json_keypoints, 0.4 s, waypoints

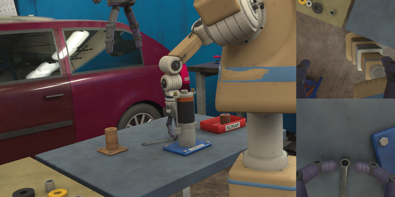R 407 -295 6, 0 1 -100, -69 72 1, 26, tips 0 -22 130, 0 21 130. L 301 240 426, 0 0 -100, 0 -100 0, 126, tips 0 75 146, 0 -74 147. Base. Camera -159 1047 470, 44 -88 -19, -90 -43 -7
{"right": {"points": [407.5, -295.7, 125.9, 423.5, -311.5, 5.8, 391.3, -278.0, 6.1], "thumb": [0.0, -22.2, 130.1], "index": [0.0, 20.9, 130.3]}, "left": {"points": [301.1, 239.4, 545.9, 300.9, 166.5, 425.8, 300.9, 312.6, 426.0], "thumb": [0.0, 74.6, 146.0], "index": [0.0, -74.1, 146.5]}, "base": [0.0, 0.0, 0.000]}

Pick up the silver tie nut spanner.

{"right": {"points": [406.8, -296.1, 152.4, 423.3, -312.7, 32.3, 389.8, -277.8, 32.6], "thumb": [0.0, -22.4, 129.5], "index": [0.0, 22.2, 130.7]}, "left": {"points": [301.1, 239.5, 545.9, 300.9, 166.5, 425.9, 301.0, 312.6, 425.9]}}
